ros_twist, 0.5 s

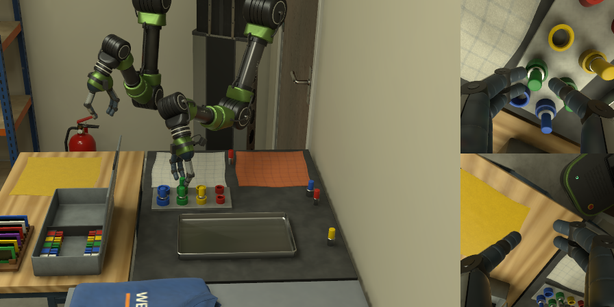R 440 -243 988, 0 0 -100, -86 51 0, 40, tips 0 -29 145, 12 28 146, -12 28 146. L 586 132 886, -3 -4 -100, 61 79 -5, 28, tips 0 23 145, 12 -21 146, -12 -23 146. Base. Camera 2124 862 1868, -83 -31 -46, -36 93 2

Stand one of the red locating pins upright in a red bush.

right_twist: {linear: {x: 0.000, y: -0.001, z: 0.000}, angular: {x: 0.00, y: 0.00, z: 0.00}}
right_gripper: {position: 0.040}
right_thumb: {thumb_x: 0.000, thumb_y: 0.000, thumb_z: 0.000}
right_index: {index_x: 0.000, index_y: 0.000, index_z: 0.000}
right_middle: {middle_x: 0.000, middle_y: 0.000, middle_z: 0.000}
left_twist: {linear: {x: -0.037, y: 0.126, z: 0.053}, angular: {x: 0.00, y: 0.01, z: 0.16}}
left_gripper: {position: 0.032}
left_thumb: {thumb_x: 0.000, thumb_y: 0.003, thumb_z: 0.000}
left_index: {index_x: 0.000, index_y: -0.004, index_z: 0.000}
left_middle: {middle_x: 0.000, middle_y: -0.002, middle_z: 0.000}
cmd_vel: {linear: {x: 0.000, y: 0.000}, angular: {z: 0.000}}
